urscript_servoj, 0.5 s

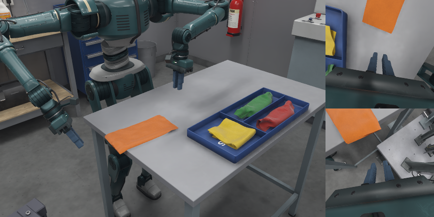R joints 77 99 -114 107 -70 25 -80, 359 -451 40, 48 30 -83, 84 -45 32, 21. L joints 89 19 -99 103 -93 75 -6, 402 -2 132, 1 -10 -99, -100 0 -1, 15. Torso joints 467. Base. Camera 1202 -807 665, -65 58 -49, 68 74 -2
servoj([1.3416, 1.7239, -1.9898, 1.8592, -1.2261, 0.4329, -1.3974]) # right
rq_move(206) # right
servoj([1.5590, 0.3351, -1.7289, 1.7969, -1.6200, 1.3110, -0.1007]) # left
rq_move(220) # left
set_torso([0.467])
set_base([0.000, 0.000, 0.0000])

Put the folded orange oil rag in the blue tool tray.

servoj([1.3714, 1.6461, -2.0174, 1.7334, -0.8893, 0.5773, -1.5001]) # right
rq_move(198) # right
set_base([0.000, 0.000, 0.0001])
